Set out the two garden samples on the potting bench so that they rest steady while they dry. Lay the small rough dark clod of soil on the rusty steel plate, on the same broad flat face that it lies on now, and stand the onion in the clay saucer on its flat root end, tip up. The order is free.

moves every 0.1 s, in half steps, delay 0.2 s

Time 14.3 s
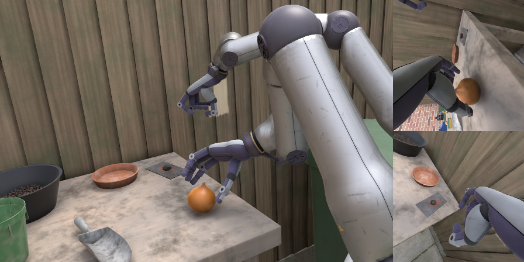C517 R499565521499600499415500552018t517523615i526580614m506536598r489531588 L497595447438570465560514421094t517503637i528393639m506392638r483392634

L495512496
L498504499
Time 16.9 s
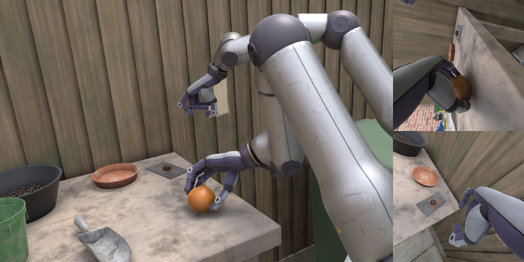C517 R499565521499600499415500552018t517523615i526580614m506536598r489531588 L496599446438570465560514421066t517492637i526410638m505408638r485414634

L500482500
L497464503
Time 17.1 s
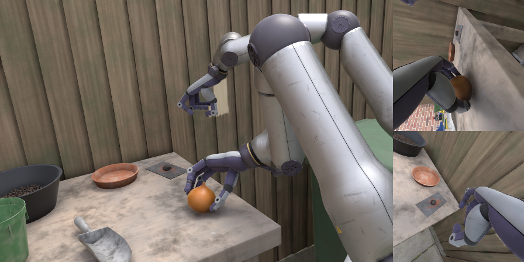C517 R499565521499600499415500552018t517523615i526580614m506536598r489531588 L495599446438570465560514421066t517492637i526410638m506408638r485415634

L484446514500502500500
L466436530500504500500
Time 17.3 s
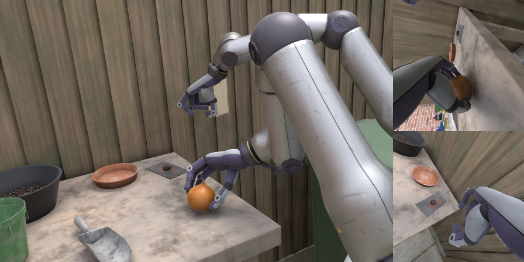C517 R499565521499600499415500552018t517523615i526580614m506536598r489531588 L495597446438570465560514421066t517492637i526410638m505409638r485415634

L445446547500510500500
L428464563500514500500
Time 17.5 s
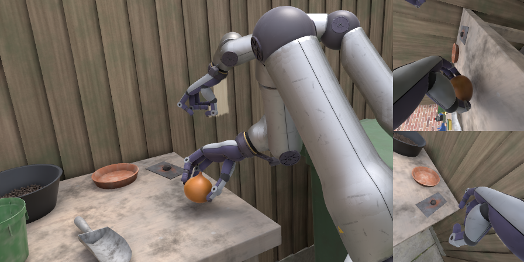C517 R499565521499600499415500552018t517523615i526580614m505536598r489531588 L492589449438570466559513420066t517492637i526410638m506409638r485415634

L421484567502516501500
L420496569502518501500
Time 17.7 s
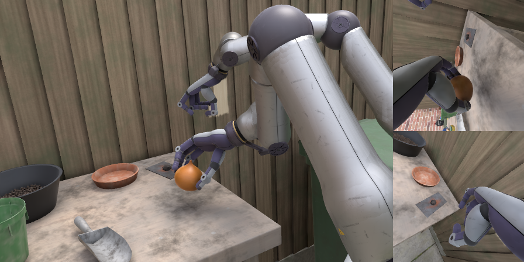C517 R499565521499600499415500552018t517523615i526580614m506536598r489531588 L484585456436571469555513417066t517492637i526410638m506409638r485415634

L416500569501518502500
L417500572499520502500t499486499
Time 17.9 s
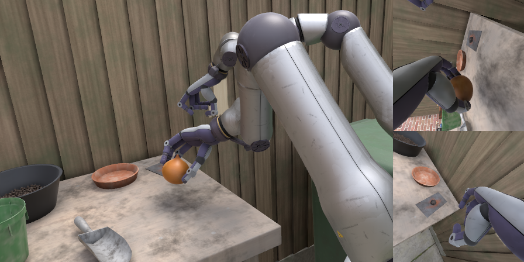C517 R499565521499600499415500552018t517523615i526580614m506536598r489531588 L475584463435571473550513414066t517492637i526410638m505409638r485415634

L420500569500520500500
L418502570502520501500
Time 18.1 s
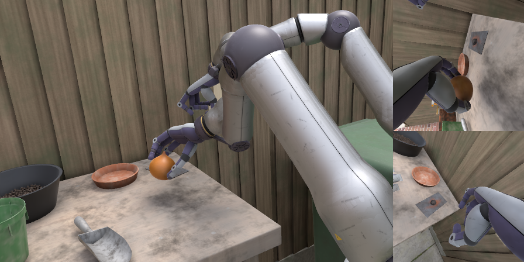C517 R499565521499600499415500552018t517523615i526580614m506536598r489531588 L466584471433570477544513411066t517492637i526410638m506409638r485415634

L420502571502520501500
L418502570502520501500
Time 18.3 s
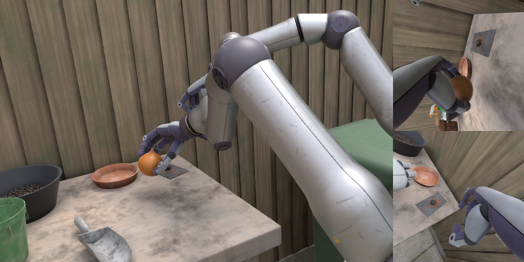C517 R499565521499600499415500552018t517523615i526580614m505536598r489531588 L457584479431570482538513408066t517492637i526410638m506409638r485415634

L415502571502518501500
L420506569502514501500
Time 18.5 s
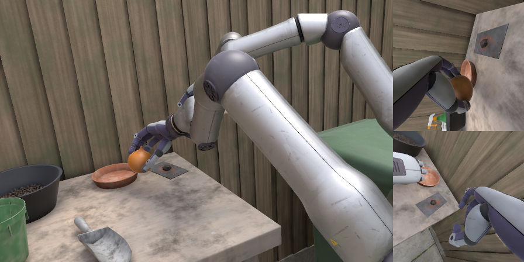C517 R499565521499600499415500552018t517523615i526580614m506536598r489531588 L448584486430570487531513406066t517492637i526410638m505409638r485415634

L424512570502512501500
L430520563
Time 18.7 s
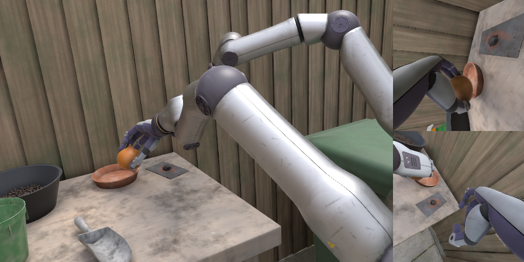C517 R499565521499600499415500552018t517523615i526580614m506536598r489531588 L439584494430571490527513404066t517492636i526410638m505409638r485415634

L451524546501504502500
L472526532
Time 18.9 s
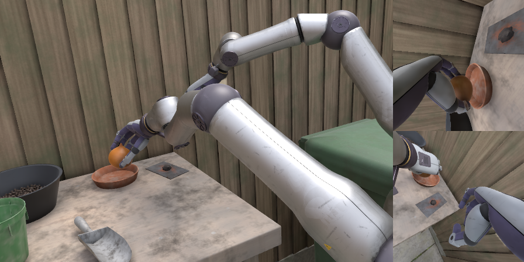C517 R499565521499600499415500552018t517523615i526580614m506536598r489531588 L433585499430571492524513404066t517492636i526410638m506409638r485415634

L487516515
L496508507
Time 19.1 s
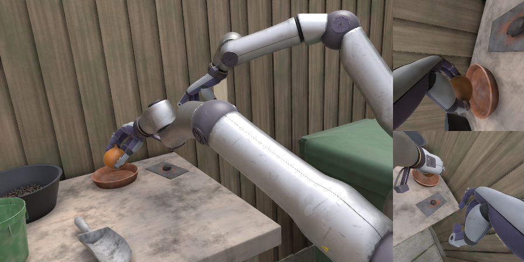C517 R499565521499600499415500552018t517523615i526580614m505536598r489531588 L428589504429570493523513404066t517492636i526410638m505409638r485415634

hold
hold
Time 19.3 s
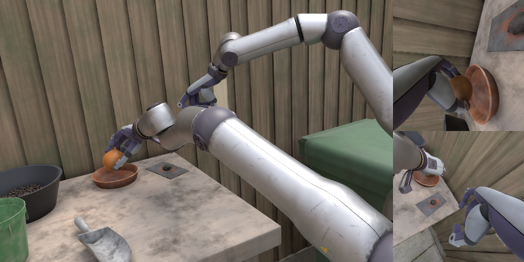C517 R499565521499600499415500552018t517523615i526580614m506536598r489531588 L427589504429570493523514404066t517492636i526410638m506409638r485415634

hold
L500504500
